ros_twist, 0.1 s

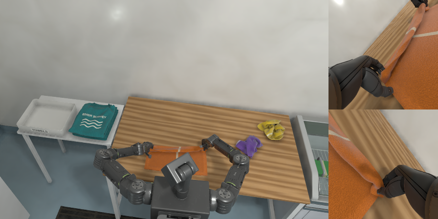R 646 -193 31, -13 -4 -99, 95 30 -13, 0, tips 12 32 105, 18 43 106, 2 40 105, -11 38 102, -24 40 92. L 573 198 44, 14 -6 -99, -92 36 -15, 45, tips 12 -11 104, 17 -68 105, 3 -68 105, -11 -68 102, -23 -70 92. Base. Camera -552 45 1651, 69 4 -72, 9 -100 3

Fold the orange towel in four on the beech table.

right_twist: {linear: {x: 0.000, y: 0.000, z: 0.000}, angular: {x: 0.00, y: 0.00, z: 0.00}}
right_gripper: {position: 0.000}
right_thumb: {thumb_x: 0.000, thumb_y: 0.000, thumb_z: 0.000}
right_index: {index_x: 0.000, index_y: 0.000, index_z: 0.000}
right_middle: {middle_x: 0.000, middle_y: 0.000, middle_z: 0.000}
right_ring: {ring_x: 0.000, ring_y: 0.000, ring_z: 0.000}
right_little: {little_x: 0.000, little_y: 0.000, little_z: 0.000}
left_twist: {linear: {x: -0.020, y: 0.003, z: -0.018}, angular: {x: -0.04, y: -0.09, z: -0.01}}
left_gripper: {position: 0.044}
left_thumb: {thumb_x: 0.000, thumb_y: 0.000, thumb_z: 0.000}
left_index: {index_x: 0.000, index_y: 0.000, index_z: 0.000}
left_middle: {middle_x: 0.000, middle_y: 0.000, middle_z: 0.000}
left_ring: {ring_x: 0.000, ring_y: 0.000, ring_z: 0.000}
left_little: {little_x: 0.000, little_y: 0.000, little_z: 0.000}
cmd_vel: {linear: {x: 0.000, y: 0.000}, angular: {z: 0.00}}
